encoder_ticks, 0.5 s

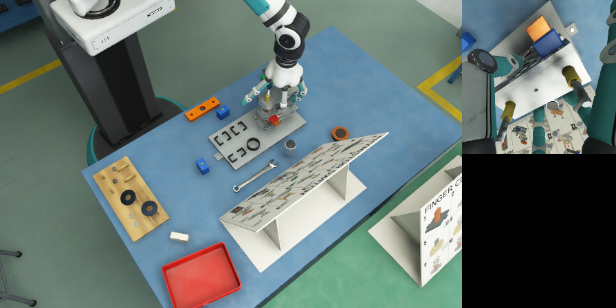R joints -24 43 85 1 53 29, 617 249 149, -2 0 -100, 100 -9 -2, 72, tips 0 -44 147, 107 -35 134, 26 35 146, -26 36 146, -110 -36 132. Torso joints 723. Base. Camera 1035 -326 1025, -36 33 -87, 67 74 0
1778,2538,3016,2058,2647,2372,72,0,-44,147,107,-35,134,26,35,146,-26,36,146,-110,-36,132,723,0,0,2048

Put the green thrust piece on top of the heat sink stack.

1778,2528,3016,2058,2658,2373,72,0,-43,147,113,-36,129,27,36,146,-26,36,146,-114,-37,128,723,0,0,2048
